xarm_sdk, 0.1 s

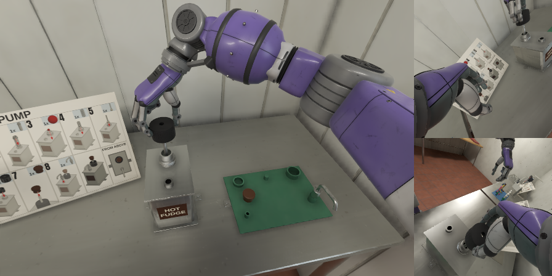R 509 -32 1122, 0 0 -100, -19 98 0, 51, tips 15 11 124, 24 77 125, 6 77 125, -10 43 55. L 402 323 1135, 0 1 -100, -91 41 0, 37, tips 15 -21 125, 24 -73 125, 6 -73 126, -10 -40 66. Base. Head -17 41. Camera 112 -25 1418, 72 -22 -66, -30 -96 0
right.set_servo_cartesian([508.9, -32.4, 1122.4, -179.9, 0.0, -169.0])
right.set_gripper_position(452)
right.move_thumb(14.6, 10.7, 124.5)
right.move_index(23.6, 76.7, 125.4)
right.move_middle(6.1, 76.8, 125.3)
right.move_ring(-9.9, 43.2, 55.4)
left.set_servo_cartesian([401.9, 322.8, 1134.6, 179.7, 0.3, -114.2])
left.set_gripper_position(328)
left.move_thumb(15.3, -21.1, 124.6)
left.move_index(23.6, -72.9, 125.3)
left.move_middle(6.2, -73.4, 125.8)
left.move_ring(-10.0, -40.2, 66.0)
base.move(0.0, 0.0, 0.0)
head.move(-17.2, 41.3)

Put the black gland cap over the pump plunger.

right.set_servo_cartesian([509.5, -32.5, 1119.0, -179.9, 0.0, -169.1])
right.set_gripper_position(320)
right.move_thumb(15.4, 29.7, 122.5)
right.move_index(22.6, 67.6, 124.2)
right.move_middle(6.0, 67.5, 123.2)
right.move_ring(-9.8, 43.3, 55.3)
left.set_servo_cartesian([402.0, 322.9, 1134.4, 179.7, 0.3, -114.2])
left.move_thumb(15.4, -21.4, 124.7)
left.move_ring(-10.0, -40.2, 66.1)
base.move(-0.1, -0.1, 0.0)
